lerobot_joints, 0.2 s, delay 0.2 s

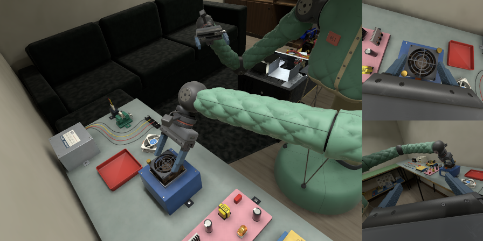R joints 20 38 6 131 -73 67 -28, 601 -232 271, 26 96 -7, 97 -26 2, 110. L joints 96 35 -97 95 -127 80 84, 959 165 141, 62 23 -75, 34 -94 -1, 79. Torso joints 545. Camera 991 620 670, -16 -74 -65, -93 34 -15
{"right_j1.pos": 20.1, "right_j2.pos": 37.6, "right_j3.pos": 6.5, "right_j4.pos": 130.6, "right_j5.pos": -72.6, "right_j6.pos": 66.7, "right_j7.pos": -28.1, "right_grip.pos": 100, "left_j1.pos": 95.9, "left_j2.pos": 35.3, "left_j3.pos": -97.0, "left_j4.pos": 94.5, "left_j5.pos": -126.9, "left_j6.pos": 79.7, "left_j7.pos": 84.2, "left_grip.pos": 71, "t1.pos": 544.9}

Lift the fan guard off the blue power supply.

{"right_j1.pos": 20.1, "right_j2.pos": 37.7, "right_j3.pos": 6.5, "right_j4.pos": 130.6, "right_j5.pos": -72.6, "right_j6.pos": 66.7, "right_j7.pos": -28.1, "right_grip.pos": 100, "left_j1.pos": 97.5, "left_j2.pos": 35.3, "left_j3.pos": -96.9, "left_j4.pos": 94.5, "left_j5.pos": -125.4, "left_j6.pos": 80.3, "left_j7.pos": 83.4, "left_grip.pos": 62, "t1.pos": 544.7}
